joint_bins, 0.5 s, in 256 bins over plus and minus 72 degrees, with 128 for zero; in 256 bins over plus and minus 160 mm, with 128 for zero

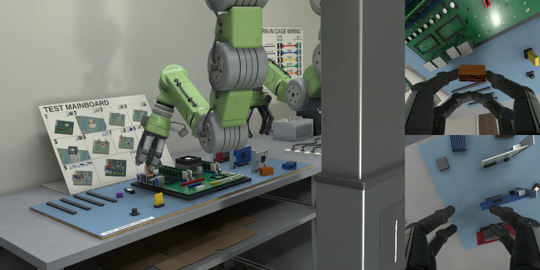R joints 19 0 42 74 114 156 20, 491 -334 980, 0 0 -100, 26 97 0, 56, tips 19 -36 146, 18 36 147, -18 36 147, -18 -36 147. L joints -18 3 13 102 99 144 102, 487 165 958, 19 34 -92, -87 49 0, 37, tips 19 26 146, 18 -28 146, -18 -5 140, -18 5 140. Torso joints 816. Base. Camera -613 968 1258, 72 -68 -16, -69 -72 -4

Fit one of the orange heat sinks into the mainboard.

128 128 128 128 128 128 128 113 128 128 128 128 128 128 128 128 128 128 128 128 136 120 132 141 170 104 68 45 128 128 128 128 128 128 128 128 128 128 128 128 128 128 128 128
